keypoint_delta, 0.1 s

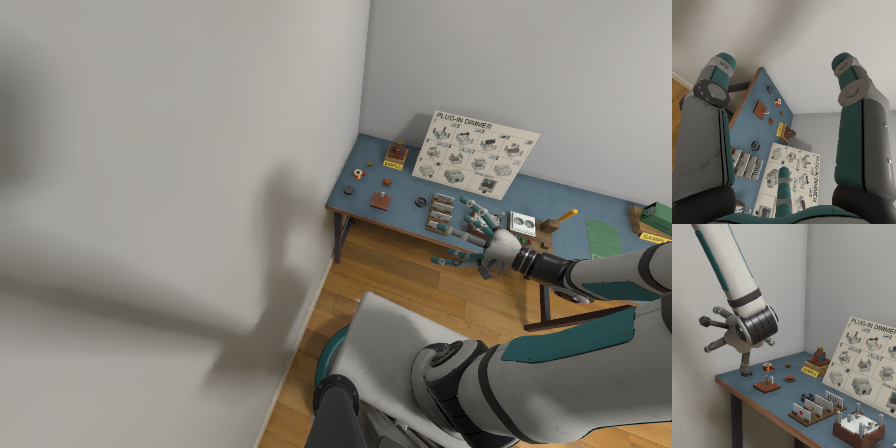R 314 576 303, -67 38 64, 56 -31 77, 158, tips 0 -90 147, 85 -28 147, 53 73 147, -53 73 147, -85 -28 147. Base. Camera 1739, 0 87 50, 100 0 0

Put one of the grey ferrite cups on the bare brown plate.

R500500502500501499500502499 B527511500
